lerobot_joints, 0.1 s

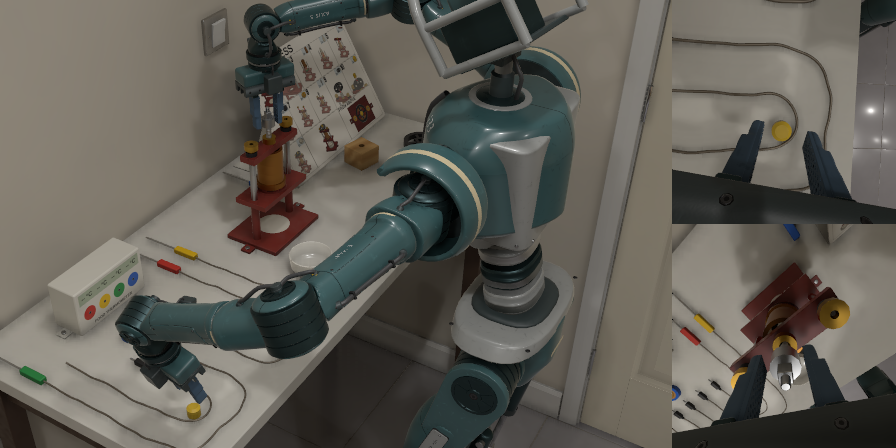R joints 113 12 -113 67 -62 84 76, 545 -59 1123, 0 0 -100, -45 -89 0, 37. L joints 95 87 -120 91 -69 69 -104, 344 470 914, -6 -34 -94, -99 17 0, 40. Torso joints 466. Base. Camera -448 1280 2021, 43 -70 -57, -85 -52 0
{"right_j1.pos": 113.2, "right_j2.pos": 11.5, "right_j3.pos": -113.0, "right_j4.pos": 66.8, "right_j5.pos": -62.0, "right_j6.pos": 83.8, "right_j7.pos": 76.0, "right_grip.pos": 34, "left_j1.pos": 95.1, "left_j2.pos": 87.3, "left_j3.pos": -119.6, "left_j4.pos": 91.1, "left_j5.pos": -69.0, "left_j6.pos": 69.2, "left_j7.pos": -104.2, "left_grip.pos": 36, "t1.pos": 465.9, "forward.pos": 0.0, "left.pos": 0.0, "turn_left.pos": 0.0}

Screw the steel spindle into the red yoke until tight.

{"right_j1.pos": 111.3, "right_j2.pos": 12.3, "right_j3.pos": -109.5, "right_j4.pos": 66.8, "right_j5.pos": -65.2, "right_j6.pos": 85.6, "right_j7.pos": 49.0, "right_grip.pos": 34, "left_j1.pos": 95.1, "left_j2.pos": 87.3, "left_j3.pos": -119.6, "left_j4.pos": 91.1, "left_j5.pos": -69.0, "left_j6.pos": 69.2, "left_j7.pos": -104.2, "left_grip.pos": 36, "t1.pos": 465.9, "forward.pos": 0.0, "left.pos": 0.0, "turn_left.pos": 0.0}
